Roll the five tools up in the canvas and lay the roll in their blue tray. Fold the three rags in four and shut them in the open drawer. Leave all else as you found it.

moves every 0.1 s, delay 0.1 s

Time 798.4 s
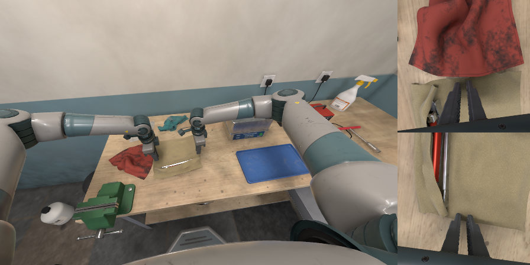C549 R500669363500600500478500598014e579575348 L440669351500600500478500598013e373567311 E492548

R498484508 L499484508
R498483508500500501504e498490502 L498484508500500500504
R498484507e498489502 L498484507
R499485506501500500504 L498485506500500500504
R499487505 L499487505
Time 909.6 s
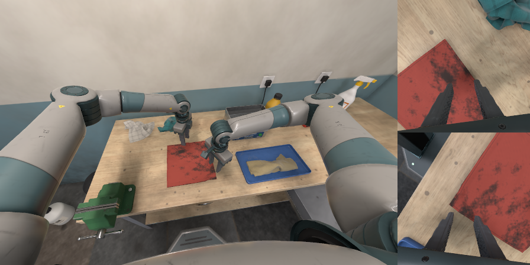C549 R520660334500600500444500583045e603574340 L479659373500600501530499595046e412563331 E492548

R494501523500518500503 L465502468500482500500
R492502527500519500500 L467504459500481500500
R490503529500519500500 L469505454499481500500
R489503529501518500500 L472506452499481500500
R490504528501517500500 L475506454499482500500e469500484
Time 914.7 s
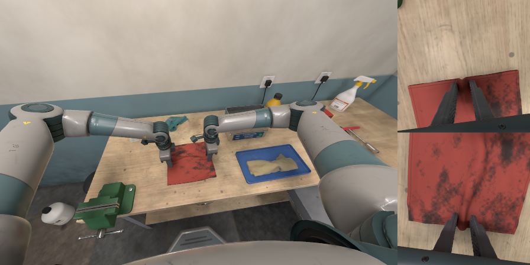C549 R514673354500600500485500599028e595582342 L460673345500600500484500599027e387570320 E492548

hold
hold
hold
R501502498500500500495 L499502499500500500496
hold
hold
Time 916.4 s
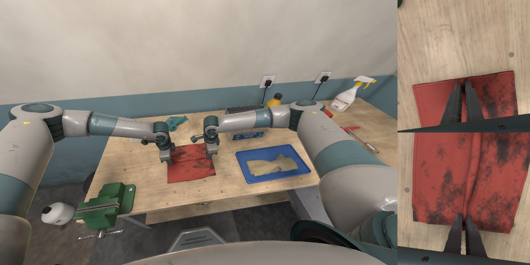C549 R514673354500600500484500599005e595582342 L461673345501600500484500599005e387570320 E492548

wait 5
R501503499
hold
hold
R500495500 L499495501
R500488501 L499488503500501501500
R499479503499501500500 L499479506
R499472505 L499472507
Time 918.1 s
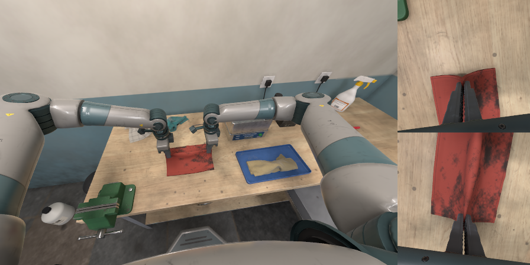C549 R514658357500600500485500599005e596575343 L460658349500600500485500599005e385562320 E492548

R498474515504500500500 L498474515504500501500
R498474516505500500500 L498474516506500501500
R497475517507500501500 L497475517507500501500e500482500
R497477518508500501500 L497477517508500502500
R497479519510500501500 L497479519510500502500
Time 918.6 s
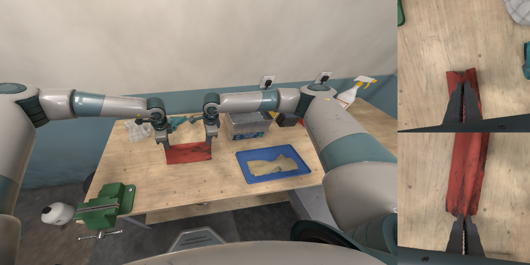C549 R513648364499600506486494599005e596569344 L459648356499600507485493599005e385555320 E492548

R497481520514500502500e501487501 L497481519514500502500
R497484519516500502500 L497484519516500502500
R498489513514500502500 L498489513513500502500
hold
hold
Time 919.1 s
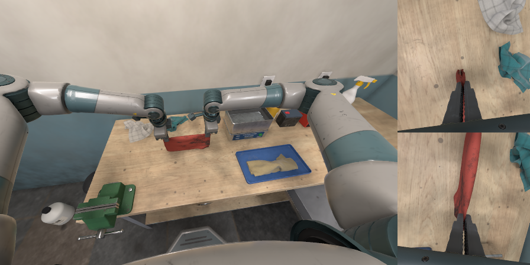C549 R512641371497597524486476596005e597564344 L458641364496597524486476596005e384549320 E492548

R500499500
L500499499501500500500
hold
hold
hold
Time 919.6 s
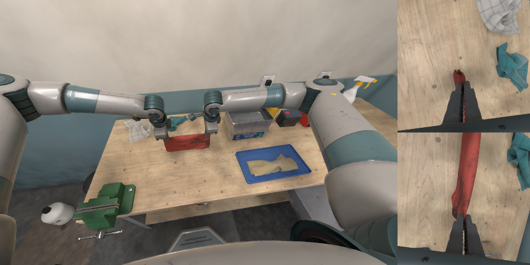C549 R512641372497597525487475596005e597564344 L458641364496597525486474596005e385549319 E492548

hold
hold
hold
hold
hold
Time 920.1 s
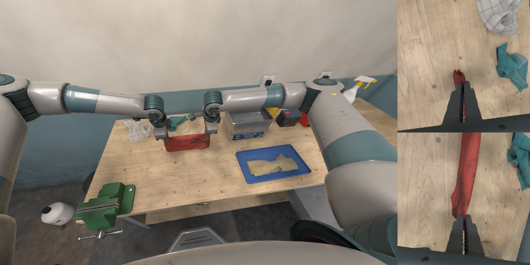C549 R512641372497597525487475596005e597564344 L458641364496597525486474596005e384549319 E492548

hold
hold
hold
hold
hold
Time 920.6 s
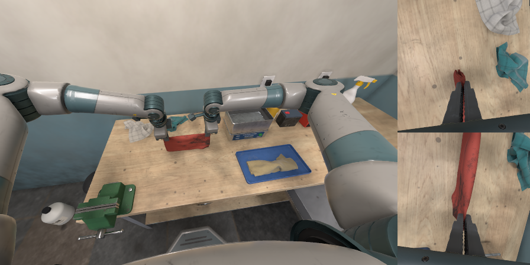C549 R512641372497597525487475596005e597564344 L458641364496597525486474596005e384549319 E492548

hold
hold
hold
hold
hold
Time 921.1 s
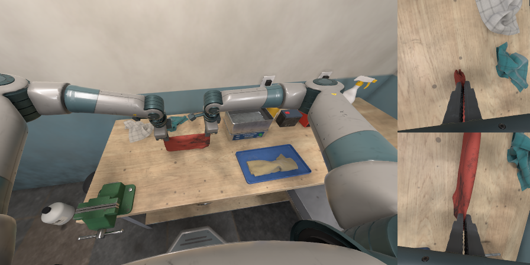C549 R512641372497597525487475596005e597564344 L458641364496597525486474596005e384549319 E492548

hold
R501504494503500501500 L501504494503501500500
R501509490506500501500 L501510490506501501500
R502516484509500501500 L502516484509500501500
R503518482510500501500 L502518482510500502500
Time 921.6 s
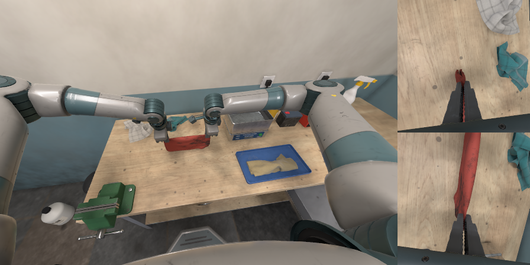C549 R512642371496596527487472595005e598565344 L458642363496596528487472595005e384550319 E492548

R503519480510500502500 L503519480510500502500
R502518480509500502500 L503518481509500502500
R502517481509499502500 L503518481509500501500
R502517481508500501500 L503517481509500501500
R503516481508500501500 L503517480509500501500e504521502
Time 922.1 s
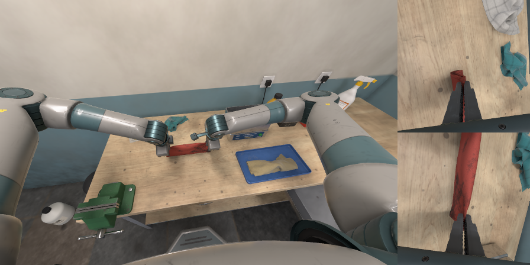C549 R513651363494591541487458590005e600573342 L459651355493591541487458590005e385558320 E492548

R503516480508500501500 L503516481509500501500
R503516481509500501500 L503516481508500501500
R503516480509500501500 L503516481508500501500
R502517480508500501500 L502517480508500501500
R502517479508500501500 L502517479508500502500
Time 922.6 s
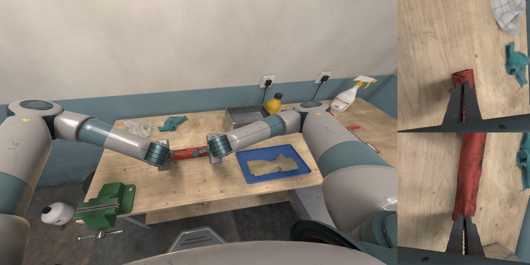C549 R514658355493585551488448585005e600582340 L460658348492585552488448585005e387567321 E492548

R502518478509500501500 L503518478509500502500
R504519477509500501500e495527492 L504518477509500502500
R504518477509500501500 L504518477509500501500
R503517479508500501500 L504517478509500501500e517528501
R502514481507500501500 L503515480507500501500e525511509
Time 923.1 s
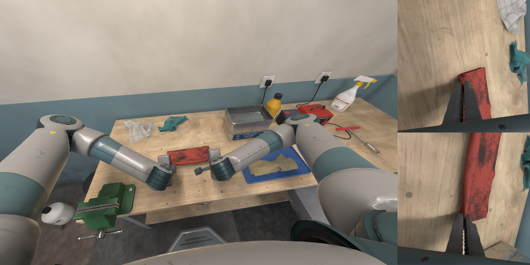C549 R515666346491579561489438578005e598594337 L461666339491579561489438578004e392581320 E492548

R502512485506500501500 L502512484506500501500e534493518
R502507490 Le528487516
hold
hold
hold
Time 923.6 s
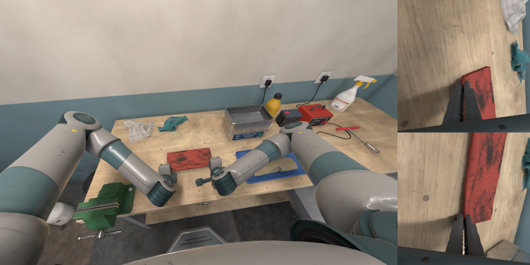C549 R516670342491575566489434574005e596601334 L462670334490574566490433574005e402582325 E492548

hold
hold
R500498500500500500510 L500498500500500500510
R500497501500500500513 L499498501500500500513
R499497503 L499497502
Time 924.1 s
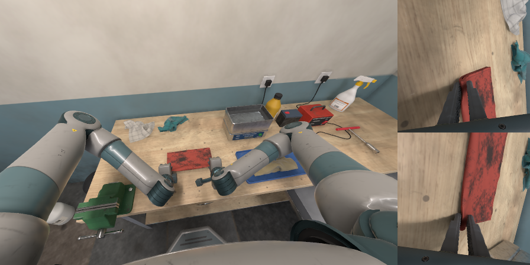C549 R516670342491575566489434574015e596601334 L462670334490575566490433574015e402582325 E492548

R499497503501500500507 L499497503500500500507
R499496503 L499496503
R499495502 L499495502
R500492499500500500500 L500492499
R501489495 L501489495
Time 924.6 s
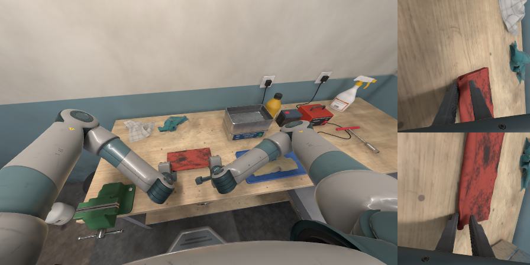C549 R516669343491575566489433574025e596600334 L461669336490575566490433574025e401580325 E492548

R501486490 L502486490e503495502
R501483487500500500503 L502483486501500500503e505495503
R501481484 L502482484e506496503
R502481484 L502481483e506495504
R502483484 L502483485e505498502
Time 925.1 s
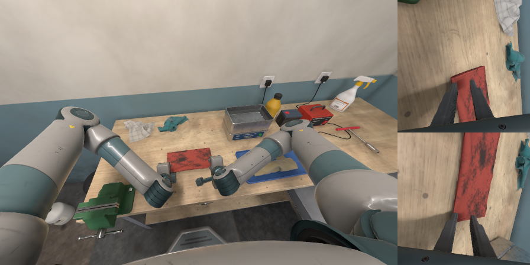C549 R516663340490575566489434574028e596599335 L462663332490574566490433574028e402578326 E492548

R502486487 L501486487e504498502
R501491491 L500491492
L500496495
hold
hold
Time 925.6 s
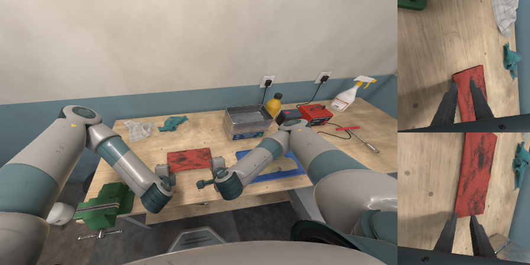C549 R517658335491575566489434574028e594600336 L463658328490574566490433574028e404578327 E492548

R498498500498503502503 L497496503498500500500
R496497501496506503504 L493493507496501500500
R494495503494510505500 L489489511495502500500
R492494503493512506500 L487488513494502501503
R491493504492513508500 L486486515493502501500
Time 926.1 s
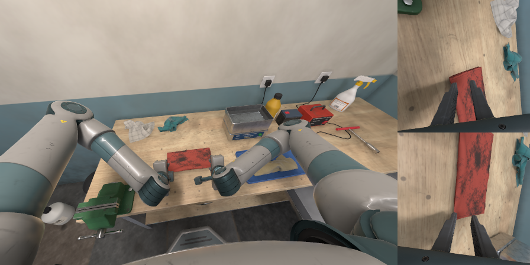C549 R516657336492577563497437578032e594600336 L460656330491577563491436576028e400573326 E492548

R491493503491514509503 L484485517492503501500
R491493504490516509500e499499501 L483484518491503501500
R490493504490517509500e498499502 L483483519491503501500e465460483
R489492505490517510500 L482483520491503501500
R489492505489517510503 L480483521491503500503
